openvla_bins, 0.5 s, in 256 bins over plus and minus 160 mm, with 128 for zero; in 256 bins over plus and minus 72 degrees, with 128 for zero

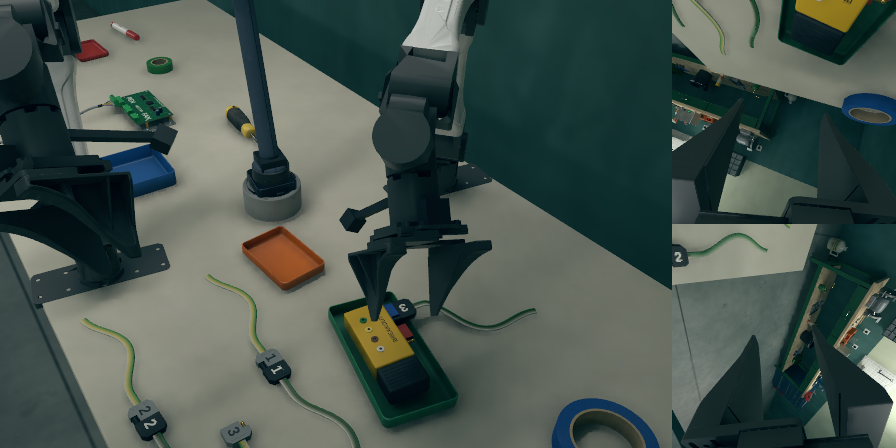R -211 30 615, 34 93 -13, 72 -35 -61, 52. L 78 97 729, 7 99 -11, 92 -3 38, 75. Camera 654, 1 -79 -61

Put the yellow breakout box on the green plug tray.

done
